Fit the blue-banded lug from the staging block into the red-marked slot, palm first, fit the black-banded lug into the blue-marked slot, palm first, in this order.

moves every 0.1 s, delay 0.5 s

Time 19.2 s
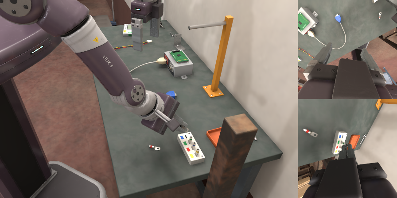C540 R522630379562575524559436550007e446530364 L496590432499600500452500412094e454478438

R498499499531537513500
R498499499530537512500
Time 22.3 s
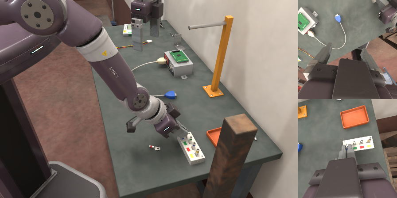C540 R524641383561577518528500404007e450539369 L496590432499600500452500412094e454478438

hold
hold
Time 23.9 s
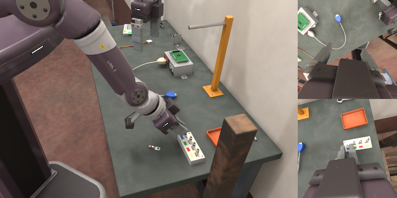C540 R523633382561577517528500404014e448531369 L496590432499600500452500412094e454478438

R497497499
hold
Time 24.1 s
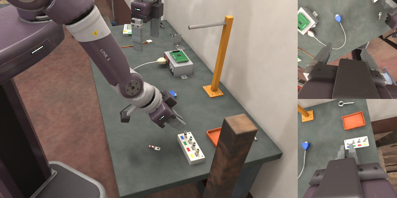C540 R519626381561577517528500404014e446523368 L496590432499600500452500412094e454478438

hold
hold
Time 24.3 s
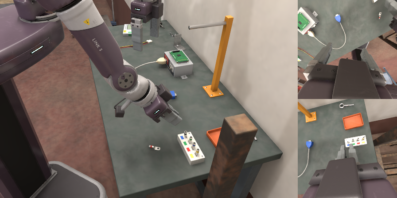C540 R517622381561577517528500404014e445519368 L496590432499600500452500412094e454478438

hold
hold
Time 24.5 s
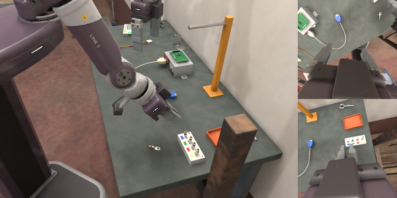C540 R517622381561577517528500404014e444519367 L496590432499600500452500412094e454478438

hold
hold
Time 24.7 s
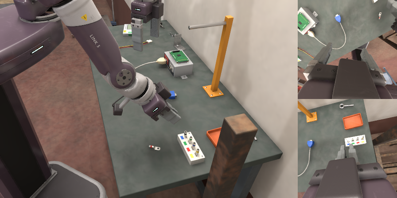C540 R517622381561577517528500404014e444518367 L496590432499600500452500412094e454478438

hold
hold
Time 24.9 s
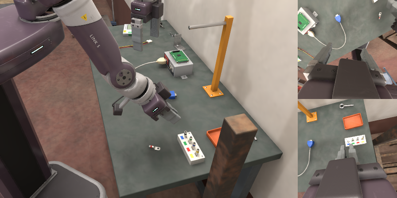C540 R517622381561577517528500404014e444518367 L496590432499600500452500412094e454478438

hold
hold
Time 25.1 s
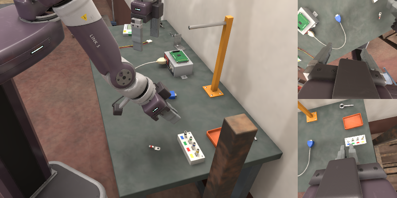C540 R517622381561577517528500404014e444518367 L496590432499600500452500412094e454478438

hold
hold
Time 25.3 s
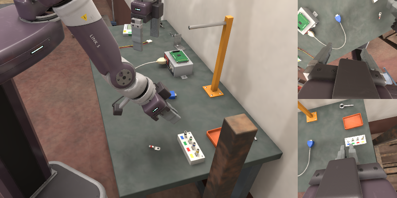C540 R517622381561577517528500404014e444518367 L496590432499600500452500412094e454478438

done
